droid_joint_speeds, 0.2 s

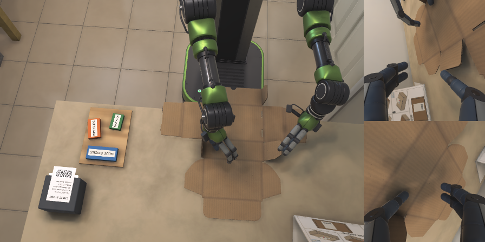R joints -15 40 42 -5 -89 -31, 709 -25 40, 37 37 -85, 59 61 53, 64, tips 0 -40 146, 12 41 146, -12 41 146. L joints 6 15 81 15 -79 -44, 691 175 88, 71 -53 -46, -36 29 -89, 65, tips 0 41 145, 12 -41 146, -12 -41 146. Torso joints 728. Base. Camera 1063 -115 1193, -37 -5 -93, -10 99 -2

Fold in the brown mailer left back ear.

[0.00, -0.01, 0.02, 0.00, -0.01, 0.00, 0.43, 0.000, 0.000, 0.000, 0.000, 0.000, 0.000, 0.000, 0.000, 0.000, 0.16, 0.03, -0.30, 0.07, 0.21, -0.24, 0.49, 0.000, 0.000, 0.000, 0.000, 0.000, 0.000, 0.000, 0.000, 0.000, 0.000, 0.000, 0.000, 0.00]
